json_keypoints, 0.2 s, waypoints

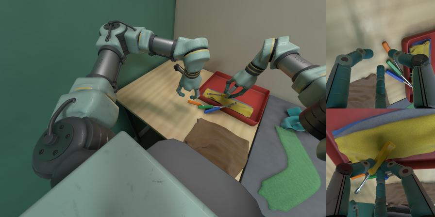R 624 55 83, -5 19 -98, -68 -73 -10, 9, tips 0 -21 147, 6 5 147, -6 4 147. L 485 216 100, 28 8 -96, 91 28 29, 33, tips 0 25 147, 21 -12 147, -21 -12 147. Base. Camera 86 51 481, 49 41 -77, 64 -77 0
{"right": {"points": [630.0, 32.3, 200.6, 633.8, 65.1, 84.4, 614.3, 44.3, 81.4], "thumb": [0.0, -21.4, 147.0], "index": [6.5, 4.9, 147.0], "middle": [-6.1, 4.2, 146.7]}, "left": {"points": [451.7, 206.4, 214.8, 509.6, 223.9, 107.8, 460.7, 208.8, 92.2], "thumb": [0.0, 25.2, 146.7], "index": [21.2, -12.5, 147.0], "middle": [-21.2, -12.2, 146.5]}, "base": [0.0, 0.0, 0.000]}

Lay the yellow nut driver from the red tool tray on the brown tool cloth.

{"right": {"points": [629.8, 31.3, 205.3, 630.6, 61.0, 88.6, 617.0, 46.5, 86.6], "thumb": [0.0, -14.0, 144.2], "index": [-0.5, -0.6, 142.3], "middle": [0.6, -0.9, 142.7]}, "left": {"points": [451.7, 206.3, 214.8, 509.7, 223.8, 107.8, 460.6, 208.6, 92.2], "thumb": [0.0, 25.3, 146.7], "index": [21.2, -11.8, 146.8], "middle": [-20.8, -11.9, 146.6]}}
